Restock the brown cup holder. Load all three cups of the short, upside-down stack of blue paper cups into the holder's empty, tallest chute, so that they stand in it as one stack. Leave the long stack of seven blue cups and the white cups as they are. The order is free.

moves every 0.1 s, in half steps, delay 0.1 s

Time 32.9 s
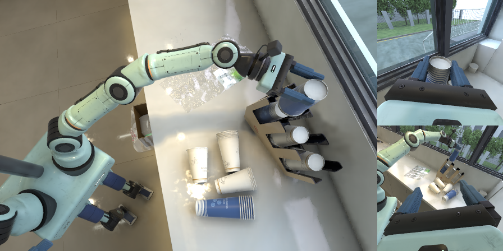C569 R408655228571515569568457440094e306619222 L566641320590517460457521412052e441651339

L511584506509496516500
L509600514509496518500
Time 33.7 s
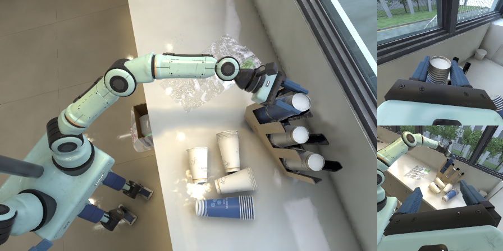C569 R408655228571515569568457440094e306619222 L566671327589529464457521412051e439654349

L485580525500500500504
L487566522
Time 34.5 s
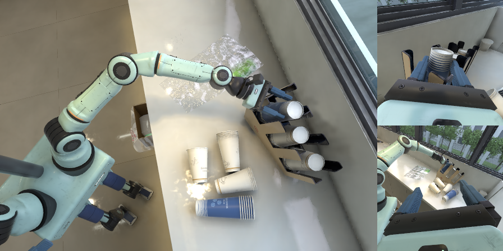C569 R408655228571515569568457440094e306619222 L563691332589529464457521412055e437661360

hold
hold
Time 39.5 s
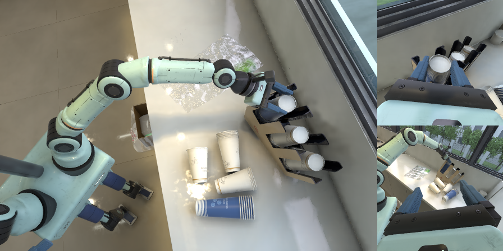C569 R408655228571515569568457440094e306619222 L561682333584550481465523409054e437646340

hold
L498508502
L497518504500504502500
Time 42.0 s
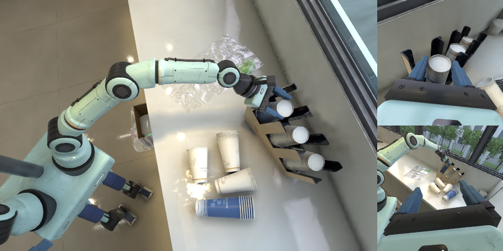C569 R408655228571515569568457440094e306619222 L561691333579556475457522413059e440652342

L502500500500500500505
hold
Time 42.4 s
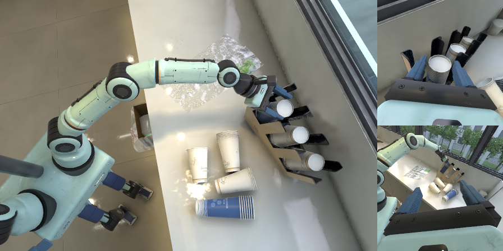C569 R408655228571515569568457440094e306619222 L562691333579556475457522413064e441652342

L492492500
L478480506
L463464511
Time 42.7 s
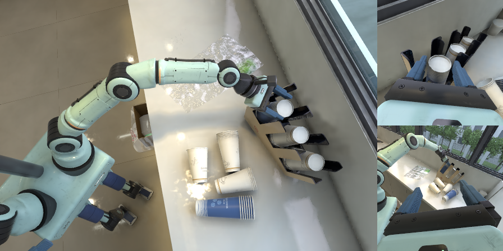C569 R408655228571515569568457440094e306619222 L561690333579556475457522413064e440650342

L448454514
L431446517500498502503
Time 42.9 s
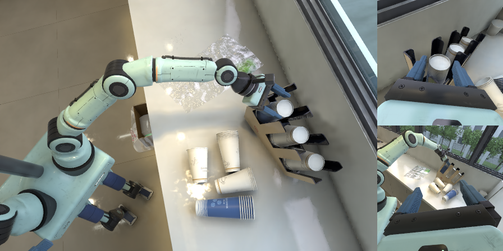C569 R408655228571515569568457440094e306619222 L558687334579556475457522412064e436646343

L411440519499496506500
L387446514497492514511
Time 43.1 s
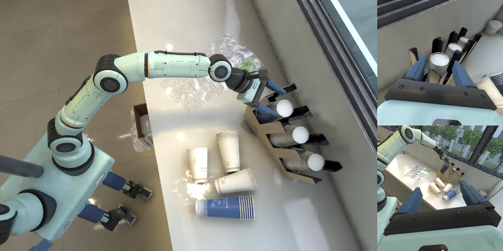C569 R408655228571515569568457440094e306619222 L552683335579556475457521412067e430639344

L368460506496488522500
L357478500496482530510
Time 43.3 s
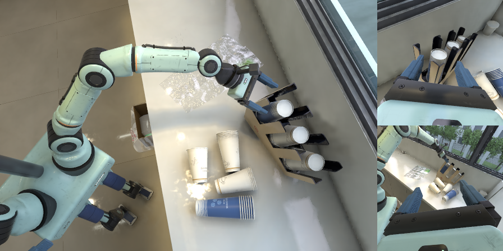C569 R408655228571515569568457440094e306619222 L543678336578558476458519411078e421631343

L356490497495480534500
L368496496496480532506
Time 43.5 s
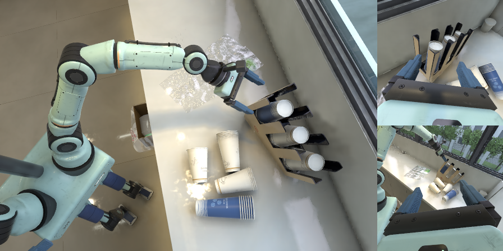C569 R408655228571515569568457440094e306619222 L531676336574564479462515409088e412625340

L389498496494484527500
L421500496496488520500
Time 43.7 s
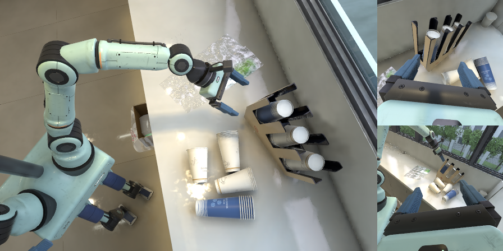C569 R408655228571515569568457440094e306619222 L520676335569570482466510407094e405621338

L456500497
hold
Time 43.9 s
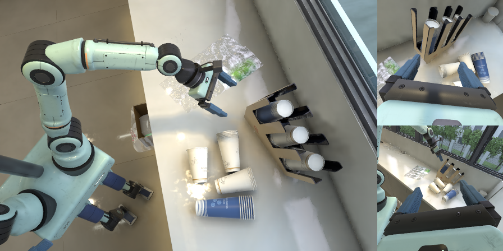C569 R408655228571515569568457440094e306619222 L514675335566573484468507405094e401619337

hold
hold
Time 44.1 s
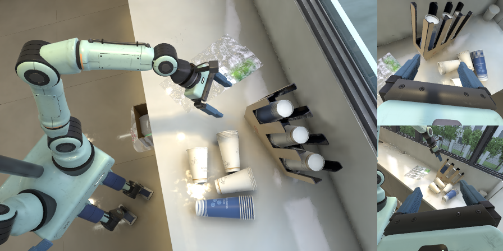C569 R408655228571515569568457440094e306619222 L513676334565574484469507405094e401619337

hold
hold
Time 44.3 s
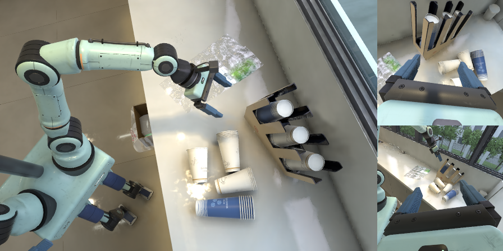C569 R408655228571515569568457440094e306619222 L513676334565574484469507405094e401619337

hold
hold
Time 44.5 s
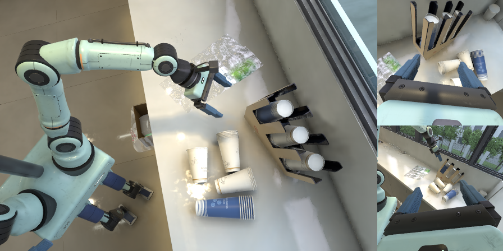C569 R408655228571515569568457440094e306619222 L513676334565574484469507405094e401619337

hold
hold
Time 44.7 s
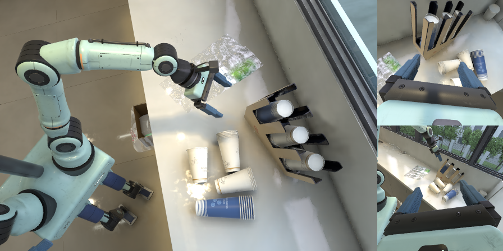C569 R408655228571515569568457440094e306619222 L513676334565574484469507405094e401619337

hold
hold
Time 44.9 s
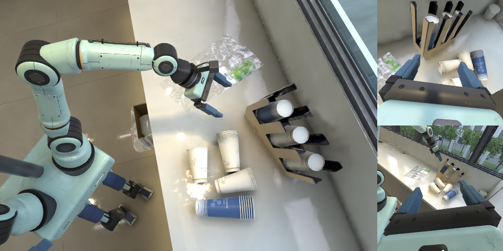C569 R408655228571515569568457440094e306619222 L513676334565574484469507405094e401619337

done
